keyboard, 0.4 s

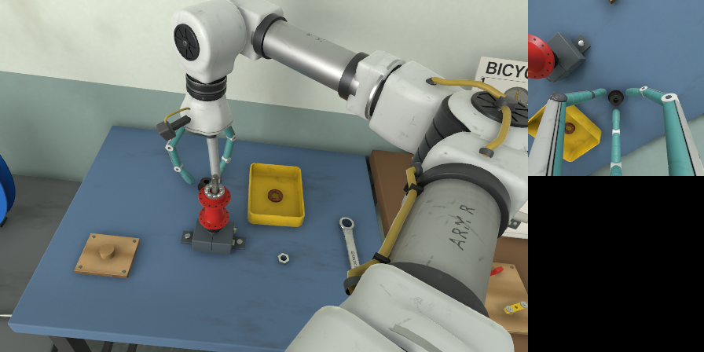R -50 536 493, 0 100 0, -35 0 94, 43, tips 0 -28 199, 24 14 199, -24 14 199. Camera 554, 8 71 70, 99 -11 0

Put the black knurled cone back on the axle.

> x12 thumb 0 7 0 index -7 -4 0 middle 5 -3 0
